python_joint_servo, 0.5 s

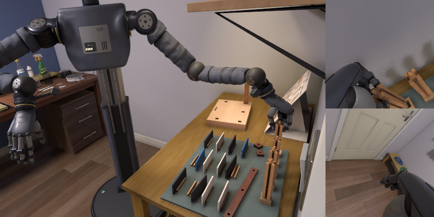R joints 55 58 -79 123 30 -71 73, 484 -207 252, 0 0 -100, 100 0 0, 96, tips 15 -12 123, 21 106 124, 4 106 125, -13 107 122, -28 104 102. L joints 7 40 25 73 17 -64 25, 458 684 184, 0 0 -100, -61 -79 0, 8, tips 15 -31 124, 16 -63 125, 7 -44 70, -9 -40 62, -21 -39 56. Torso joints 852. Base. Camera 1176 178 664, -90 7 -42, 12 99 -9
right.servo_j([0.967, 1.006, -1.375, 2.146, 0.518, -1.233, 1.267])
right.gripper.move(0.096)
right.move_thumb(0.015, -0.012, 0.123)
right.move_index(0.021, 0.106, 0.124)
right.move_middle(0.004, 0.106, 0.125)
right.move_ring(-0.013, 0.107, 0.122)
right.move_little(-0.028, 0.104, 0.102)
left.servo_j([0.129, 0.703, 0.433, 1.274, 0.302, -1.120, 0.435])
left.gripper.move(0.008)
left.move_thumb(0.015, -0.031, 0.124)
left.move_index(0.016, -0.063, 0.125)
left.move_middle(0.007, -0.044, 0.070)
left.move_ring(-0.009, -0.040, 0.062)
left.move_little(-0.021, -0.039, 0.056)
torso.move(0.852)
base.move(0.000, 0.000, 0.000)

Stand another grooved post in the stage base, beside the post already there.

right.servo_j([0.967, 1.007, -1.375, 2.144, 0.518, -1.230, 1.266])
left.servo_j([-0.205, 0.680, 0.724, 1.581, 0.432, -1.235, 0.380])
left.gripper.move(0.000)
left.move_thumb(0.017, -0.049, 0.118)
left.move_index(0.018, -0.046, 0.119)
left.move_middle(0.007, -0.044, 0.064)
left.move_ring(-0.010, -0.041, 0.057)
left.move_little(-0.021, -0.041, 0.052)
